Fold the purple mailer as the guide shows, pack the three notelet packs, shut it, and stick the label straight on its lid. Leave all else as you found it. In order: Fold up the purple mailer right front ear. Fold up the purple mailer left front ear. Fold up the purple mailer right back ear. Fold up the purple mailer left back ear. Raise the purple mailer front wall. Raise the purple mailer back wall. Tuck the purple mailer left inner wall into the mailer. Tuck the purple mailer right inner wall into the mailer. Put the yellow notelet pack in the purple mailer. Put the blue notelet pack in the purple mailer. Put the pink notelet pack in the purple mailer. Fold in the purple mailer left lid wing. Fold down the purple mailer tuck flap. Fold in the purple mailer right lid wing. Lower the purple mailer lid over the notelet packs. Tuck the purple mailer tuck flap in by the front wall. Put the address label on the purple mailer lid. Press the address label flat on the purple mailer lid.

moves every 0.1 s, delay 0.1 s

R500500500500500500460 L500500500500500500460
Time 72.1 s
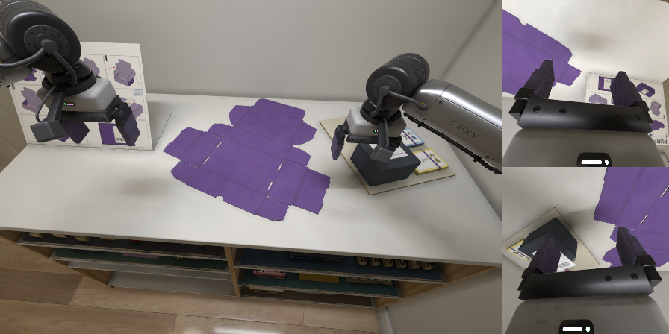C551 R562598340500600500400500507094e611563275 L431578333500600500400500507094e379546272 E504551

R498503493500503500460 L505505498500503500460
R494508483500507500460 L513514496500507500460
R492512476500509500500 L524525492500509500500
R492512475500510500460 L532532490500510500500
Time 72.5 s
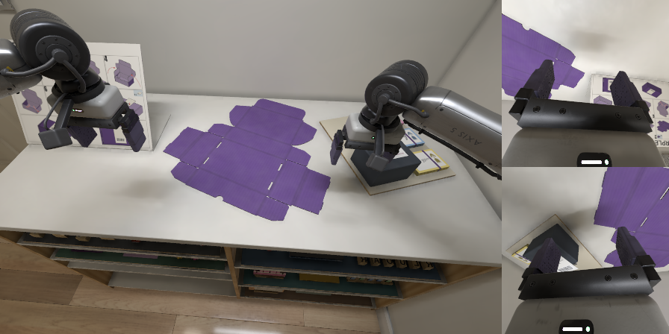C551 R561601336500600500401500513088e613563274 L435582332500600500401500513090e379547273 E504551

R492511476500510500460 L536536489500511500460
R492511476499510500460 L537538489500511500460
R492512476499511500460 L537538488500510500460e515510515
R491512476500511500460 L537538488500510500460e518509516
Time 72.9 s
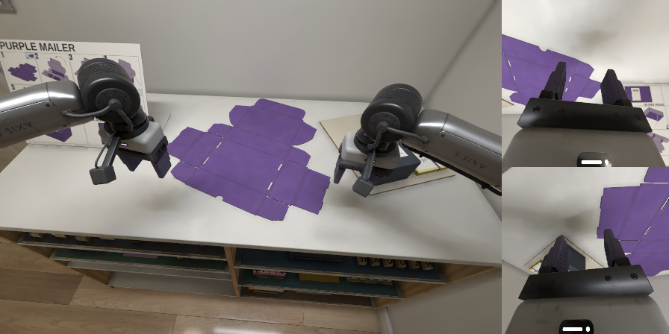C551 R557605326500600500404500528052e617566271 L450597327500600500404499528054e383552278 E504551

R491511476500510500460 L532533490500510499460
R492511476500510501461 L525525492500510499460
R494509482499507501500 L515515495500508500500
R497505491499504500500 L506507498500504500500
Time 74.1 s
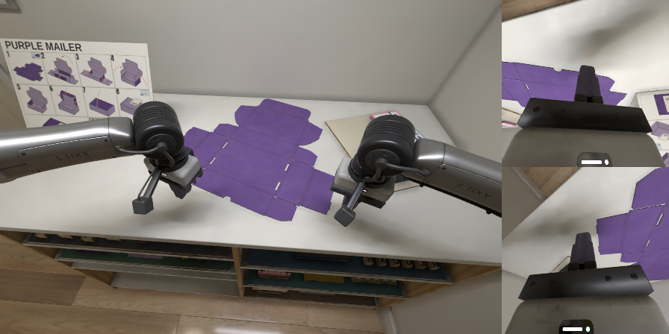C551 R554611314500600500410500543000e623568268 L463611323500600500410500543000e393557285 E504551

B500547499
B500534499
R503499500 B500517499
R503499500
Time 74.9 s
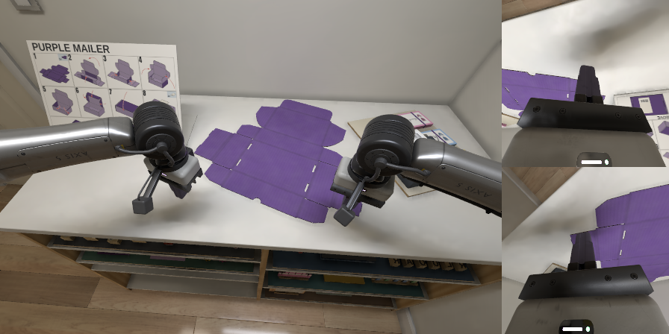C551 R554611315500600500410500543000e621568268 L463611323500600500410500543000e391557285 E504551

hold
hold
E498501
E491504
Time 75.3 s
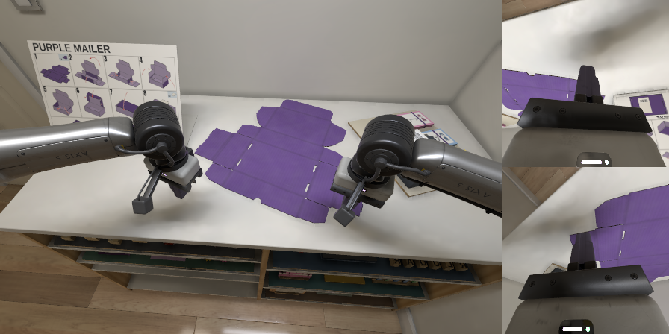C551 R554611315500600500410500543000e621568268 L463611323500600500410500543000e391557285 E504551

E485506
E486506
hold
hold
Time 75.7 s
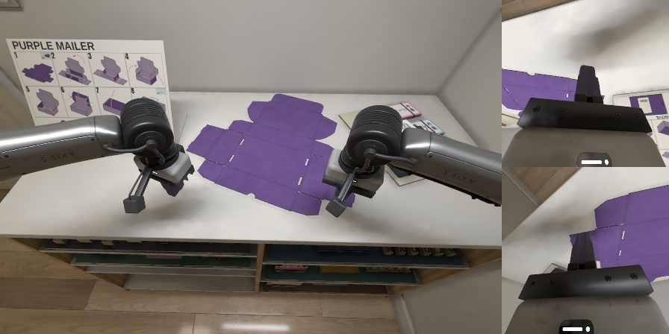C552 R549610317500600500408500539000e619568274 L459610321500600500408500539000e389556279 E501552

hold
hold
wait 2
R500507501 L500506514
R501514502 L501512527
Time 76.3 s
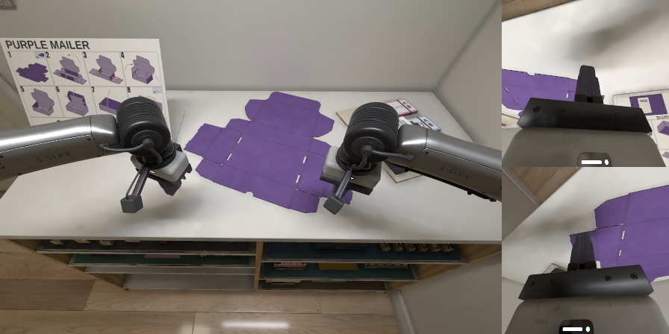C552 R549610318500600500408500538000e619568275 L458610321500600500408500538000e388556279 E501552

R501517503 L501516534
R502516503 L501516534
R501517502 L501516534
R501517502 L501515533
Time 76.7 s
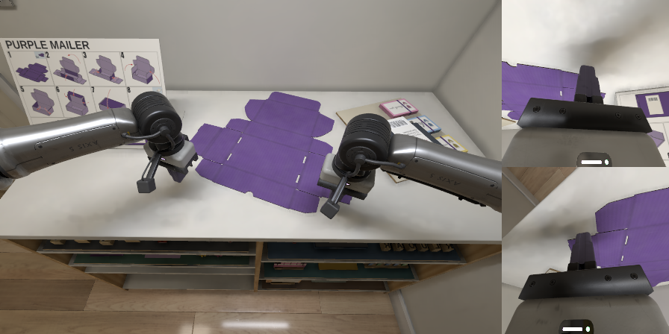C552 R549617319500600500407500538000e619571276 L458617335500600500408500538000e394560283 E501552

R501516502 L501515533
R501517502 L501515534
R500517502 L501517533
R500517501 L501519529
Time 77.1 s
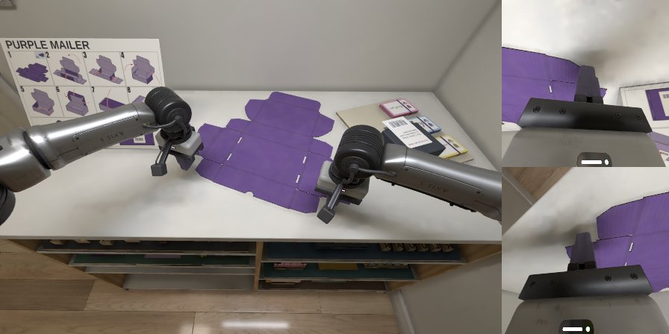C552 R550624320500600500408500538000e619575276 L458623349500600500408500538000e403565289 E501552

R500516501 L501520520
R500516501 L500520511
R500514500500499500500 L500516504e506506503
R499511500 L501511501500499500500e503503501
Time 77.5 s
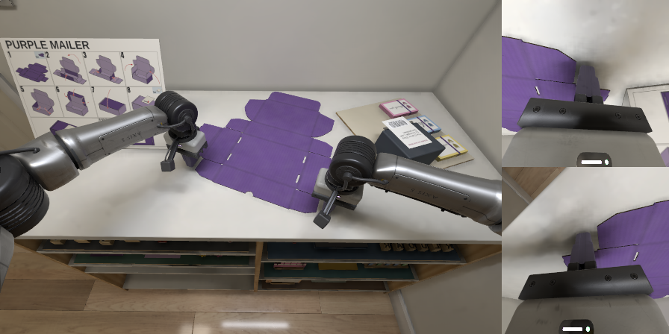C552 R549631320500600500407500538000e618578276 L458631357500600500408500538000e410571292 E501552

R494505503 L506505498e503501501
R490503505 L511504496e504500501
R490504504 L511504496e503501500
hold
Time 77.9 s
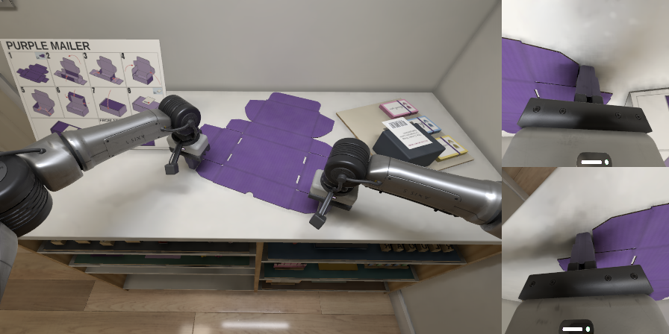C552 R547633321500600500407500537000e617579277 L460633356500600500407500537000e411571292 E501552

hold
hold
R499502496500499500500 L502502489500499500500
R501501492500497500500 L502501481500497500500
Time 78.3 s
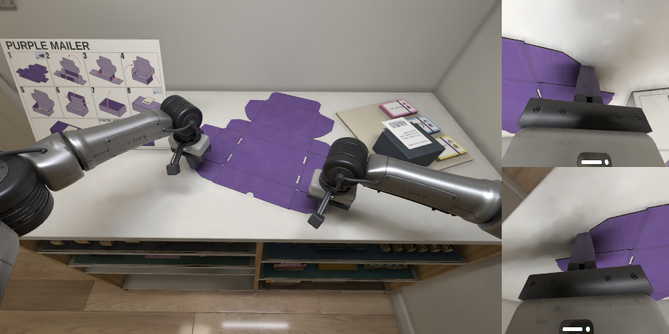C552 R547633321500600500407500537000e616579277 L461633356500600500407500537000e412571292 E501552

R503501487500496500500 L501501473499496499500
R504501485500495501500 L502501469499495499500
R504501486500494501500 L501501467499495499500
R503501486500493500500 L501501465499494499500
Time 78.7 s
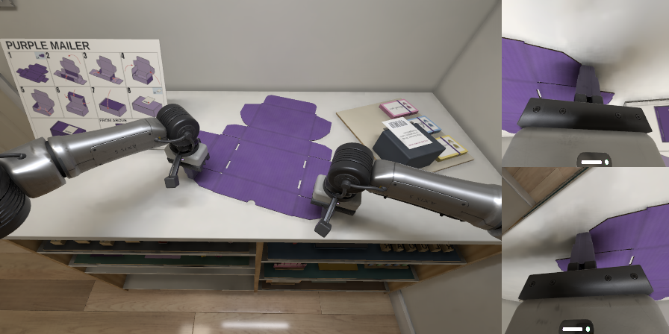C552 R549633317500600500405500532000e618579275 L460633346499600501405499531000e405570290 E501552

R502501485500493500500 L500501463499493499500
R502501485500493500500 L499501462499493500500
R501501485500492500500 L499501461499493500500
R499501486500492500500 L498501462499493499500e482496489
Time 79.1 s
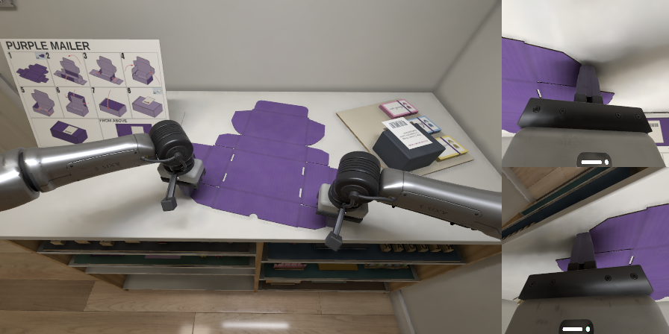C552 R550633312500600500402500522000e622579273 L460633332499600501402499522000e396568285 E501552

R498501488500493500500 L497501463499493499500e483496489
R496501489500493501500 L497501465499493499500e484496489
R495501491499493501500 L496501468499493500500
R495501492499493500500 L496501470499494500500
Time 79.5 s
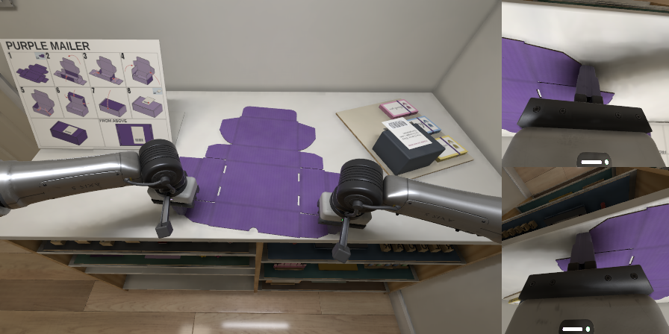C552 R550633308500600501401500512000e623579271 L458633319500600501401500511000e389566281 E501552

R494501493500493500500 L496501472499494499500
R493501494500494501500 L496501476499495499500
R493501495500495501500 L496501480499496500500
R493501496500496501500 L496501483499496500500
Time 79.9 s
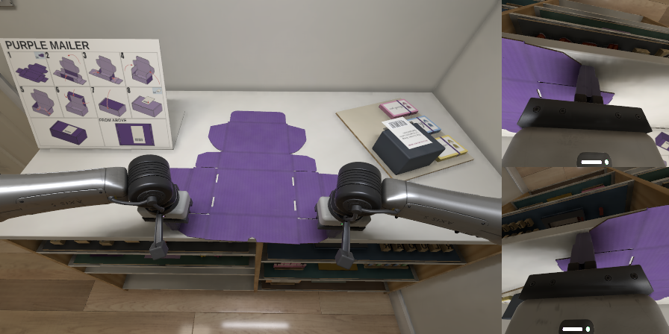C552 R549633306501600500400501504000e623579272 L456633309500600501400500504000e384566277 E501552

R494502497 L498502489
R495503498 L500503494
L501503497
hold
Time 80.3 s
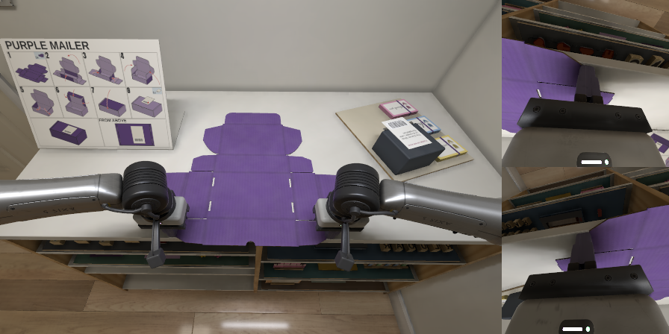C552 R548633305501600500400501501000e622579272 L455633306500600500400500501000e382566275 E501552

hold
R497502500 L501502499
R498500500 L502500501
R498494500e499494501 L502494501500501500500
R497487500e498490502 L503487501
R493478501 L507479501
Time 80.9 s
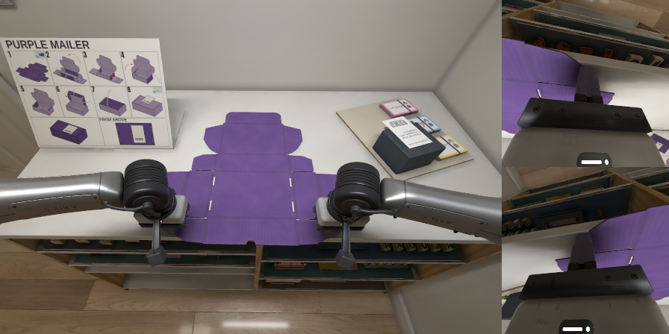C552 R548632305500600500400500501000e622578272 L455632307499600500400499501000e382566276 E501552

R492477500 L509477500500500499500
R499486500 L501486500
R509501500 L491500503
R511517499 L493507520e504501503
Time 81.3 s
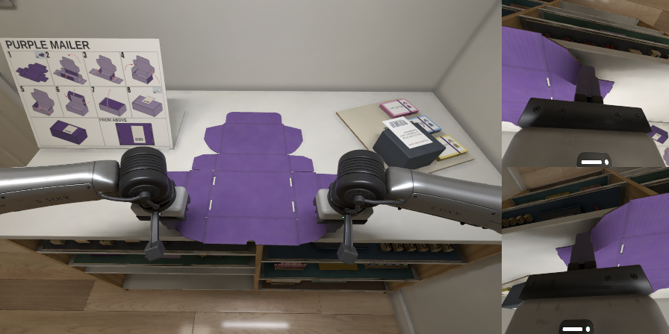C552 R547624306500600500400500501000e622574273 L456624307500600500400500502000e383562275 E501552

R506527499 L505508537
R502520501 L523510538
L533513525
L525515511
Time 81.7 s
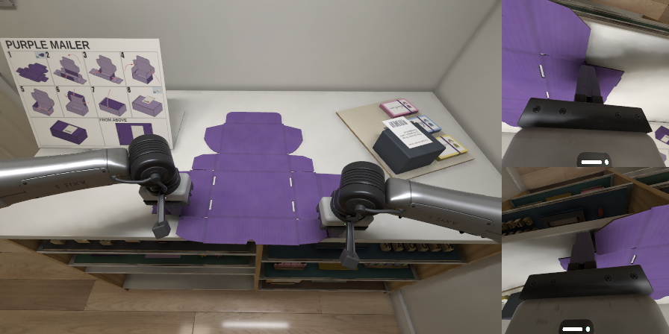C552 R550632305500600500400500501000e624578271 L458628319500600500400500501000e388564280 E501552

R500500499 L510516503
R495500500 L500510500
R492499500
R492492500
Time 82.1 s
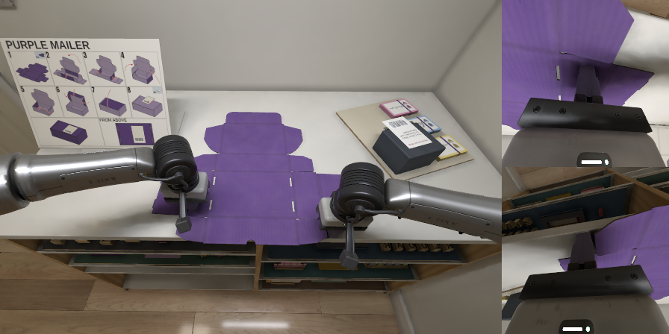C552 R549632305500600500400500501000e623578271 L465632321500600500400500502000e394567284 E501552

R492483500
R489479500500500500500
R486479500
R481482500
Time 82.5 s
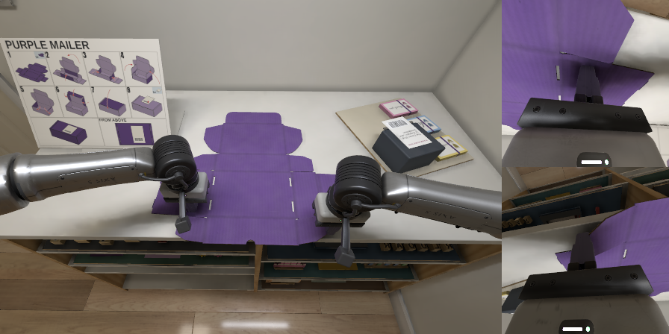C552 R546627306501600500400501502000e621576274 L465632321500600500400500502000e394566284 E501552

R477487500
R468492500
R461498500
R459508501e465503522
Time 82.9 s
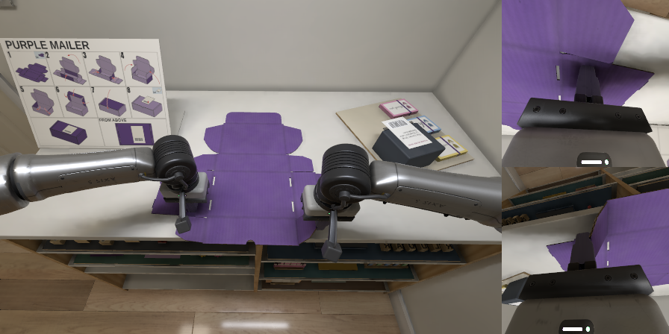C552 R537621306500600500400500501000e614573279 L465632322500600500400500502000e394567284 E501552

R461520501e467508519
R471527500e473511514
R484522499e485511507
R503498499
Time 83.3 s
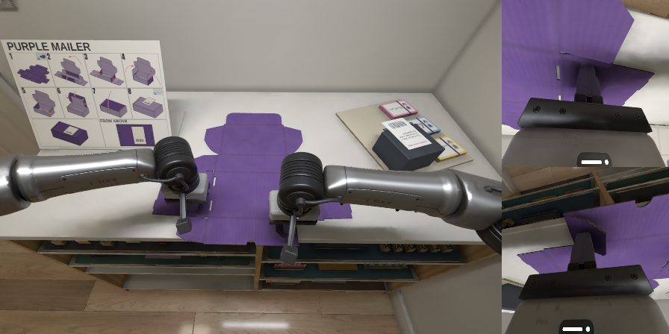C552 R522628306500600500400500501000e601576287 L465632322500600500400500502000e394567284 E501552

R519473499
R535471500
R543482502 L498505498
R538494516 L493492493
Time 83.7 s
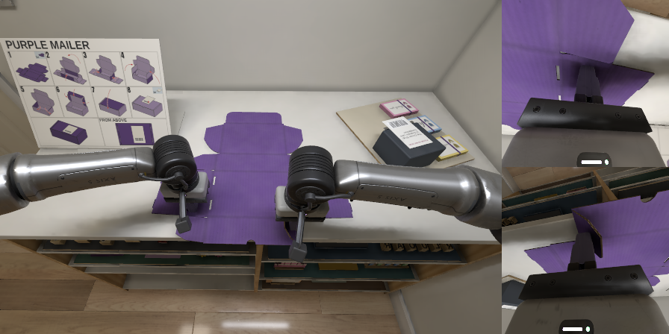C552 R528621306500600501400500501000e607573284 L465632321500600500400500502000e394567284 E501552

R526502531 L486479486
R511515535 L477478477
R501524530 L473488470e472489478
R498520516 L477497470e474494479
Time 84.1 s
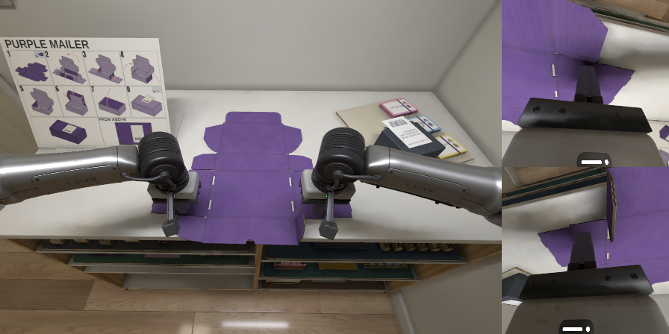C552 R539622316500600500400500501000e613574280 L460625316500600500400500501000e388563280 E501552

L484499477
L492500489
L498500497
R500500501
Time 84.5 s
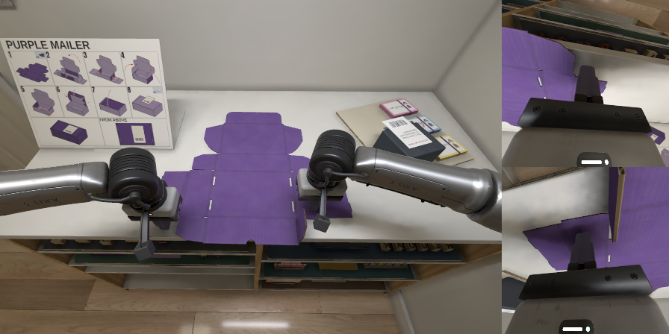C552 R539627320500600500400500501000e611576281 L452625307500600500400500502000e380562273 E501552

hold
R500502500 L500502500
R500508500 L500510501
R500515500 L501518501
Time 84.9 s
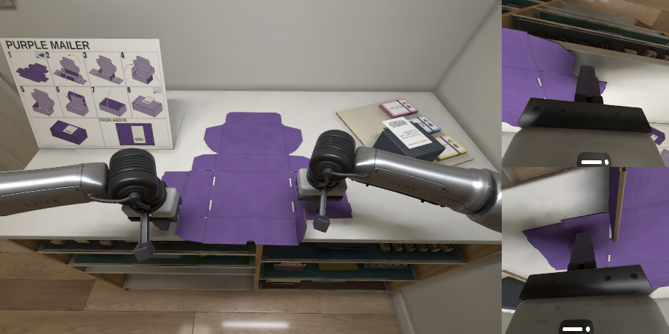C552 R539627320500600500400500501000e611576281 L452626307500600500400500502000e380563273 E501552

R500517500 L501519501
R500513500 L502514500
R500507500500501500500 L505507500
L508502500
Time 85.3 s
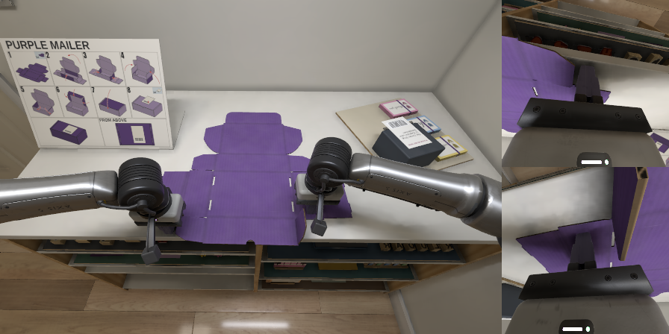C552 R539632320500600500400500501000e610579281 L453632307500600500400500501000e381566274 E501552

L509492500
L508483499
L511478499
L514479499
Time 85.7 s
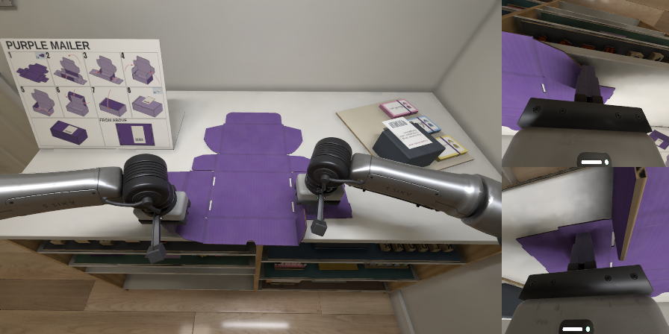C552 R539632320500600500400500502000e611579281 L456628307500600500400500502000e383565276 E501552

L518482499
L523487499e517490511
L531492499e525491516
L539498499
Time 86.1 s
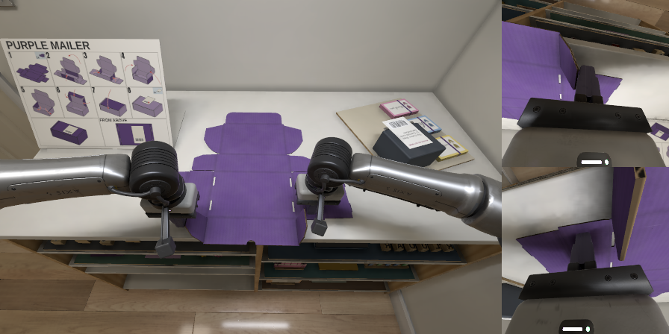C552 R539632320500600500400500502000e611579281 L464621307500600500400500502000e387560279 E501552

L541508499
R500507500 L539520499
L529527498
L515522499
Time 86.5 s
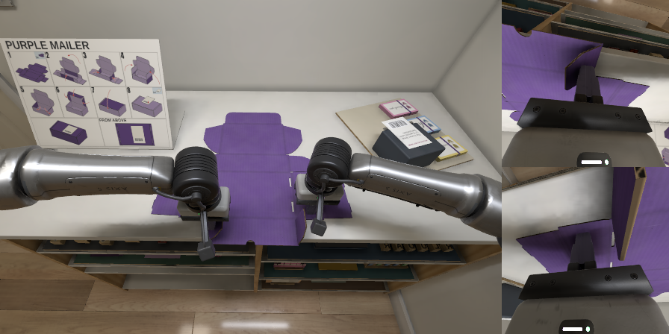C552 R539632320500600500400500502000e610579281 L480626307500600500400500502000e401561287 E501552

L496498500
L481475500
L465470501e467482481
R500505501 L455481502e463488477
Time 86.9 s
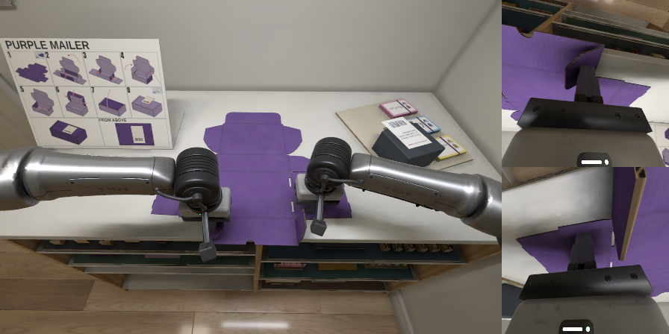C552 R539632320500600500400500502000e610579281 L478623307500600500400500502000e401562287 E501552

R504492507 L454494510
R509479515 L461501520
R513477528 L475504534
R515488538 L487505544
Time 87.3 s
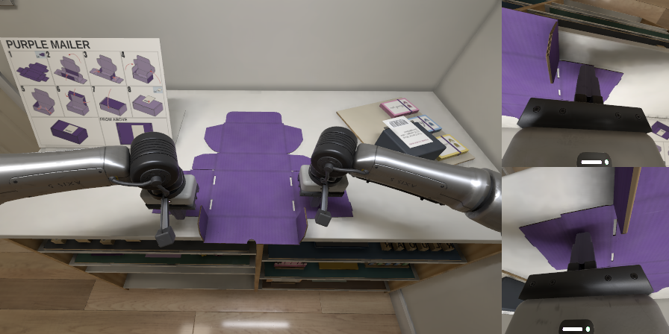C552 R541627325500600500400500502000e611577281 L460620313500600500400500501000e388560279 E501552

R514497543 L493505548
R514499544 L493505549e519502513
R514500543 L494505549e520503513
R513500542 L494505550
